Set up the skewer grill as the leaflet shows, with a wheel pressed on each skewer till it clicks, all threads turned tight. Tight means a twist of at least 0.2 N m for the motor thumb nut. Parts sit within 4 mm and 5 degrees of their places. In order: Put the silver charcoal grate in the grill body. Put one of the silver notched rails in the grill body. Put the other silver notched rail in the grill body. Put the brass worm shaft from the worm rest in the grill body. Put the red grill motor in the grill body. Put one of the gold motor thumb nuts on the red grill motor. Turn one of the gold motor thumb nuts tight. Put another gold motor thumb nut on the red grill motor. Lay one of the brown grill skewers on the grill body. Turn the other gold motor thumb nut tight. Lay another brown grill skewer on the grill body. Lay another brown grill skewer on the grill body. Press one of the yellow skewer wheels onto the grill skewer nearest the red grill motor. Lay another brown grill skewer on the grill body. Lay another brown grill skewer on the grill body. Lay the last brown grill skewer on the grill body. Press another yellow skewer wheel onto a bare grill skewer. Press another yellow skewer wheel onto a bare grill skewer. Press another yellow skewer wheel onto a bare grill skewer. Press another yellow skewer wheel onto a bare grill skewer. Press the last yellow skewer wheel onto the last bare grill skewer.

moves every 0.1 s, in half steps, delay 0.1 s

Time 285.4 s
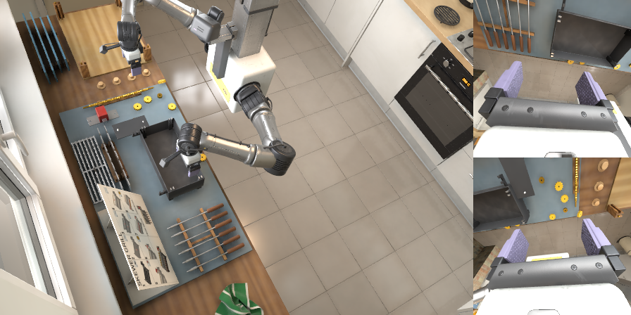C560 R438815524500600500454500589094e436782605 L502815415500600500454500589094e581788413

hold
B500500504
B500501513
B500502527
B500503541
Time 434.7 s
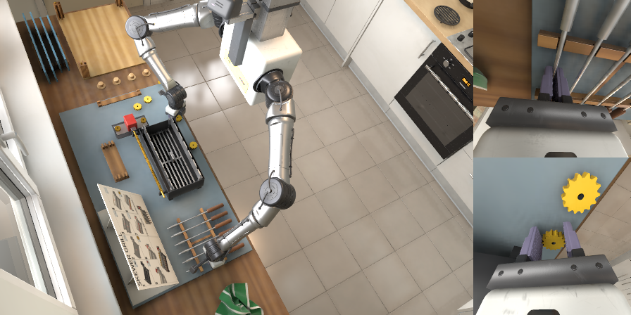C560 R484901521500600500553500585039e440811574 L535900346500600500453500589005e582798382

hold
R500502500
hold
hold
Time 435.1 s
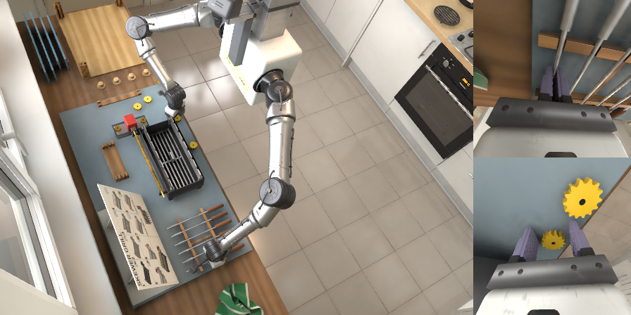C560 R484902522500600500553500585056e440811575 L535900346500600500454500589005e582798382

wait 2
R502488500 L500488500
R502474500 L499474504
R501452498 L493456514
R503436495500498502500 L487442530
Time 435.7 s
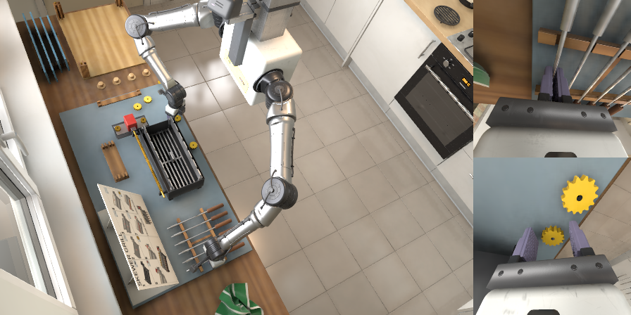C560 R484899522500600500552500585056e440810575 L535897347500600500453500589005e583796382

R517432487500492502500 L478430551
R538440478500486502500 L471426567
R562462466501478504500e506492424 L466428579
R578484456502472508500e517512397 L464430585
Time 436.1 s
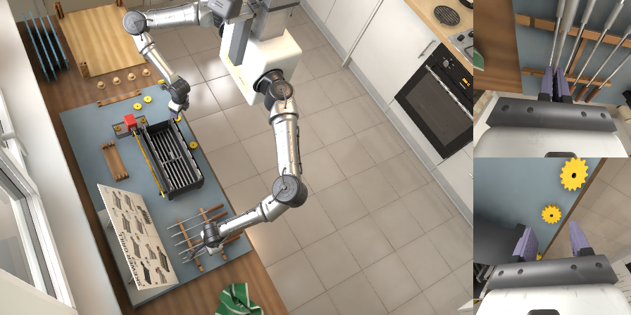C560 R489886519499600500547500589056e438804572 L530883358500600500453500589005e590788381

R588500447502468508500e532524379 L460432588
R590508440502466508500 L462434588
R574512432502464508500 L461436590
R555516422502464508500 L459442593
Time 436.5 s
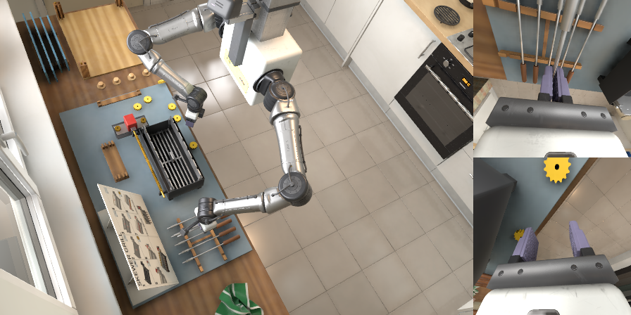C560 R507886507493600501525501597056e444807549 L522869376500600500453500588005e594783381

R530520414502466508500 L458456595
R513522410502468508500 L455470600
R501522421501474506500 L454484604
R498520441501482504500 L452496607
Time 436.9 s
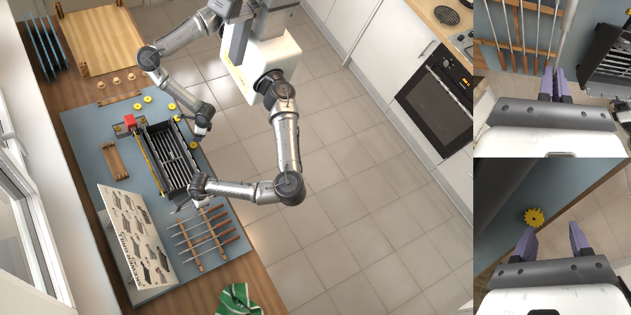C560 R513890490487599500501500600056e454809529 L514860396500600500453500588005e588781381

R496518468500490502500 L453506609e418500502
R499512486 L454510606
R499506496498498500500 L458512597
L465514581
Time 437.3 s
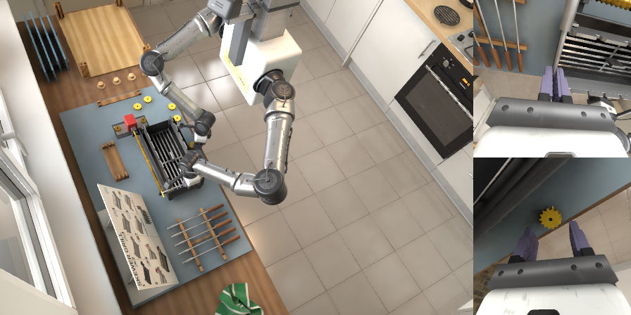C560 R512893483486599500495499600056e458810524 L504861418500600500453500589005e572782381

L475512558
L484508535
L494502516
L499500504
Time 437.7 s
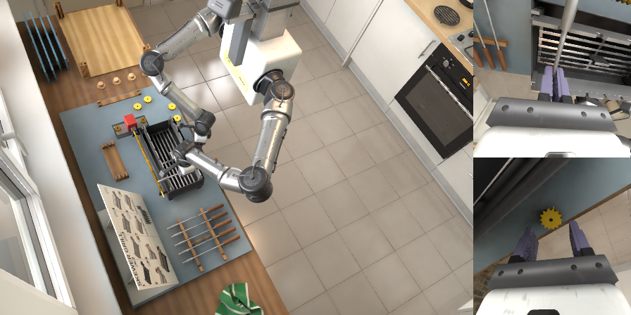C560 R512893483486599499494500600056e458810524 L499864429500600500453500589005e560785384

hold
hold
hold
R500506500 L500502498
R498512500 L498504499
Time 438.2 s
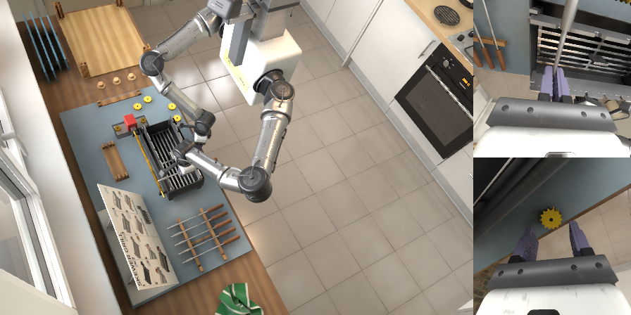C560 R512894483486599499494500600056e458810524 L499864429500600500453500589005e559785384

R496522501 L498510499
R496526499 L498516499
R496528499 L498522499
R496526499500500498460 L498526499e490504502
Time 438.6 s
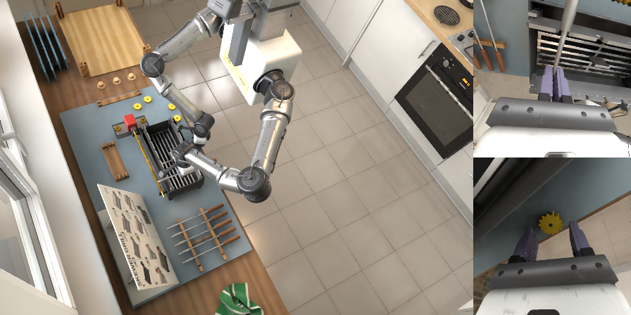C560 R511898483486599499494500600056e459813525 L499866429500600500454500589005e559786384

R496520501500500498460 L498526499e490504502
R498512500500500500460 L498522499500500500519e494506501
L500514500e495510503
L500508500
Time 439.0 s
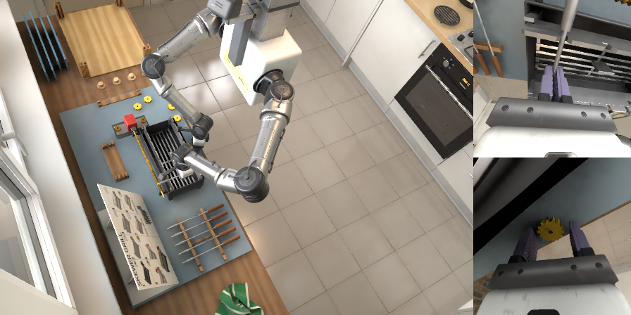C560 R511902483486599499494500600047e460815525 L499871428500600500453500589008e557788385

R500500500500500500460
R498500500500500500460
hold
R500500500
hold
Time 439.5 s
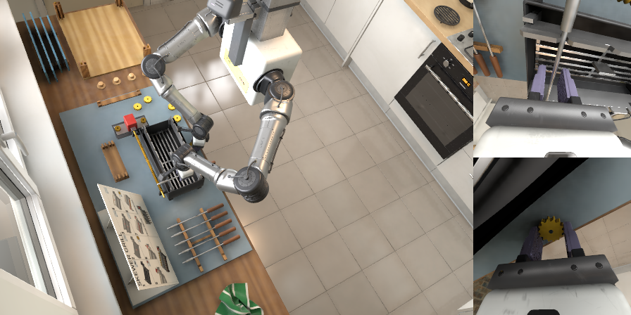C560 R511902483486599499494500600039e460815525 L498872428500600500453500589024e557788385

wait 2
R500488500 L500488500
R500474500 L502474500
R498448499500498500500 L503454495
R498426500500494500500 L505442488500500500503
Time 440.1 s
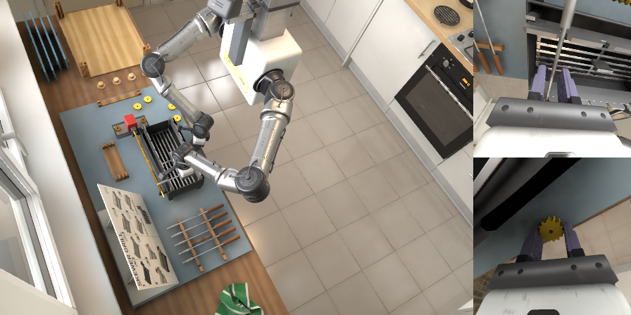C560 R511896483486599499494500600039e458812525 L499867428500600500453500588024e559786384

R498404500500490500500 L511448470
R496392501502488500500 L520470450
R493390504502486500500e476414502 L532502428
R486398510500486500500e476416510 L538528412e566502492
